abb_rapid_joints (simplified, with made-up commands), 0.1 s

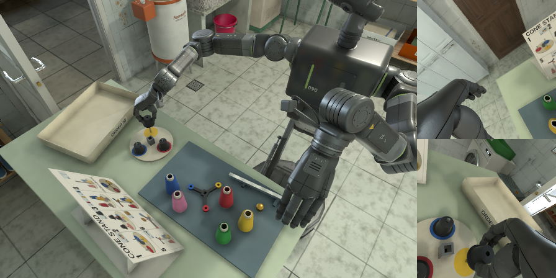R joints 26 78 -23 96 45 -79 67, 438 -586 98, 0 0 -100, 57 -82 0, 27, tips 15 24 125, 24 65 126, 7 66 126, -10 43 56, -22 41 51. L joints 95 8 -46 64 43 -105 37, 603 71 380, 0 0 -100, -100 0 0, 96, tips 15 12 123, 21 -106 124, 4 -106 125, -13 -107 122, -28 -104 102. Torso joints 338. Camera 938 78 941, -51 -36 -78, -56 83 -1
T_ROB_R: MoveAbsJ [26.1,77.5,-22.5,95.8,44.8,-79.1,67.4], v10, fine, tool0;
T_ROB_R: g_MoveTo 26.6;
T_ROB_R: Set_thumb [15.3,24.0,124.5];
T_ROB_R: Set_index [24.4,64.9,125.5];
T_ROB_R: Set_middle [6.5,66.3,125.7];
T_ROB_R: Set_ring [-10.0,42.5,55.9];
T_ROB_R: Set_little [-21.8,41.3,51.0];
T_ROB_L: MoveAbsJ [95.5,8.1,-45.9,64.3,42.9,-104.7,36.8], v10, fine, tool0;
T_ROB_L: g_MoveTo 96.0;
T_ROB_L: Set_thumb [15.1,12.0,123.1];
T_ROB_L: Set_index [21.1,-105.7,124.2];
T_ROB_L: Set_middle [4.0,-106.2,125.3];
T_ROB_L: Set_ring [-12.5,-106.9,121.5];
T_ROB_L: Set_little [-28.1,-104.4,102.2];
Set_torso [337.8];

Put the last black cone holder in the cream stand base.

T_ROB_R: MoveAbsJ [26.7,76.8,-22.8,95.0,44.7,-79.5,66.5], v40, fine, tool0;
T_ROB_R: g_MoveTo 11.8;
T_ROB_R: Set_thumb [17.0,46.9,118.4];
T_ROB_R: Set_index [21.8,53.8,122.7];
T_ROB_R: Set_middle [6.0,54.9,121.6];
T_ROB_R: Set_ring [-10.5,42.1,56.3];
T_ROB_R: Set_little [-21.1,40.5,51.8];
